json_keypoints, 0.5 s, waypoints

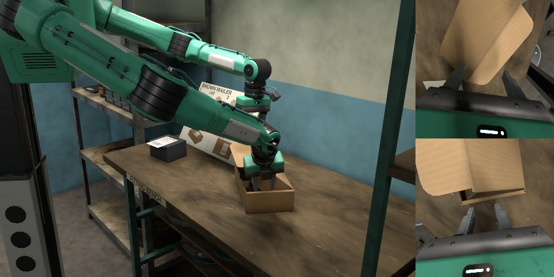R 670 -178 112, 12 38 -92, 99 -1 12, 40. L 656 -2 227, -10 -2 -100, -91 -41 10, 75. Base. Camera 429 -1245 669, 6 94 -35, 100 -7 -1
{"right": {"points": [656.6, -223.5, 222.0, 640.8, -177.4, 108.3, 700.2, -178.1, 115.5]}, "left": {"points": [667.2, 0.5, 346.2, 612.4, -21.4, 231.5, 698.6, 17.4, 222.2]}, "base": [0.0, 0.0, 0.000]}

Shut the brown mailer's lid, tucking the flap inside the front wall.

{"right": {"points": [672.2, -213.4, 193.8, 641.2, -163.6, 84.9, 701.1, -162.8, 84.7]}, "left": {"points": [666.1, -32.0, 316.0, 608.6, -31.8, 200.5, 703.3, -31.7, 192.4]}, "base": [-0.1, -0.1, 0.000]}
